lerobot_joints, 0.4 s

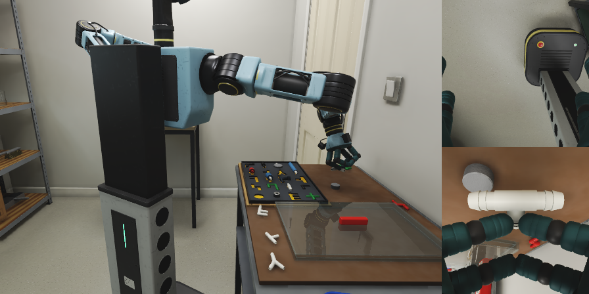R joints 52 79 -70 95 61 -96 52, 366 -539 76, -27 -43 -86, 84 -55 1, 3, tips 19 -9 110, 19 10 110, -19 6 107, -19 -6 107. L joints -9 120 14 127 -64 75 -50, 368 299 254, 0 0 -100, 0 -100 0, 112, tips 19 66 131, 19 -66 131, -19 -66 131, -19 66 131. Torso joints 754. Base. Camera -645 -620 430, 83 49 -29, 51 -86 1
{"right_j1.pos": 51.8, "right_j2.pos": 78.6, "right_j3.pos": -70.4, "right_j4.pos": 95.1, "right_j5.pos": 61.3, "right_j6.pos": -96.4, "right_j7.pos": 51.8, "right_grip.pos": 2, "right_thumb_x.pos": 18.6, "right_thumb_y.pos": -8.9, "right_thumb_z.pos": 109.6, "right_index_x.pos": 18.6, "right_index_y.pos": 10.1, "right_index_z.pos": 109.5, "right_middle_x.pos": -18.6, "right_middle_y.pos": 5.8, "right_middle_z.pos": 107.1, "right_ring_x.pos": -18.6, "right_ring_y.pos": -5.7, "right_ring_z.pos": 107.1, "left_j1.pos": -9.5, "left_j2.pos": 120.3, "left_j3.pos": 14.4, "left_j4.pos": 126.6, "left_j5.pos": -63.6, "left_j6.pos": 75.2, "left_j7.pos": -50.5, "left_grip.pos": 100, "left_thumb_x.pos": 18.6, "left_thumb_y.pos": 66.1, "left_thumb_z.pos": 131.0, "left_index_x.pos": 18.6, "left_index_y.pos": -66.1, "left_index_z.pos": 131.0, "left_middle_x.pos": -18.6, "left_middle_y.pos": -66.1, "left_middle_z.pos": 131.0, "left_ring_x.pos": -18.6, "left_ring_y.pos": 66.2, "left_ring_z.pos": 131.0, "t1.pos": 754.4, "forward.pos": 0.0, "left.pos": 0.0, "turn_left.pos": 0.0}

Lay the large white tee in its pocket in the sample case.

{"right_j1.pos": 50.8, "right_j2.pos": 75.1, "right_j3.pos": -67.1, "right_j4.pos": 91.1, "right_j5.pos": 82.2, "right_j6.pos": -105.8, "right_j7.pos": 93.8, "right_grip.pos": 0, "right_thumb_x.pos": 18.6, "right_thumb_y.pos": -2.9, "right_thumb_z.pos": 105.6, "right_index_x.pos": 18.6, "right_index_y.pos": 1.1, "right_index_z.pos": 102.5, "right_middle_x.pos": -18.6, "right_middle_y.pos": 1.3, "right_middle_z.pos": 103.5, "right_ring_x.pos": -18.6, "right_ring_y.pos": -1.0, "right_ring_z.pos": 103.4, "left_j1.pos": -9.3, "left_j2.pos": 120.3, "left_j3.pos": 14.4, "left_j4.pos": 126.7, "left_j5.pos": -63.5, "left_j6.pos": 75.3, "left_j7.pos": -50.5, "left_grip.pos": 100, "left_thumb_x.pos": 18.6, "left_thumb_y.pos": 66.1, "left_thumb_z.pos": 131.0, "left_index_x.pos": 18.6, "left_index_y.pos": -66.1, "left_index_z.pos": 131.0, "left_middle_x.pos": -18.6, "left_middle_y.pos": -66.1, "left_middle_z.pos": 131.0, "left_ring_x.pos": -18.6, "left_ring_y.pos": 66.2, "left_ring_z.pos": 131.0, "t1.pos": 753.5, "forward.pos": 0.0, "left.pos": 0.0, "turn_left.pos": 0.0}
